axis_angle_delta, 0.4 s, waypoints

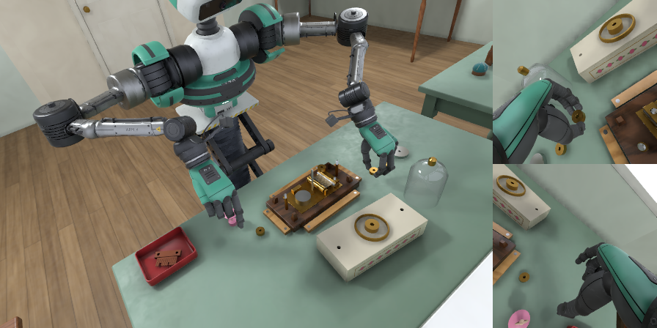R 517 -270 149, 0 0 -100, 100 0 0, 54, tips 15 0 125, 15 94 125, 6 43 74, -10 40 66, -22 39 60. L 595 159 56, 0 0 -100, -100 3 0, 18, tips 15 -30 124, 23 -63 126, 6 -62 125, -10 -40 62, -21 -39 56. Base. Camera 966 -426 674, -68 35 -64, 56 81 -16

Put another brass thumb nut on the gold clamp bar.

right position: 0.0 0.0 0.0; gripper: 5.4; thumb: 0.0 0.0 0.0; index: 0.0 0.0 0.0; middle: 0.0 0.0 -0.1; ring: 0.0 0.0 -0.1; little: 0.0 0.0 0.0
left position: -3.8 -7.4 3.8; rotation: -0.01 -0.01 1.00 16.0; gripper: 0.2; thumb: 0.1 -1.3 -0.4; index: -0.1 0.8 -0.3; middle: 0.0 0.5 -0.2; ring: 0.0 0.0 -0.4; little: 0.0 -0.1 -0.3
base: 0.0 0.0 0.0
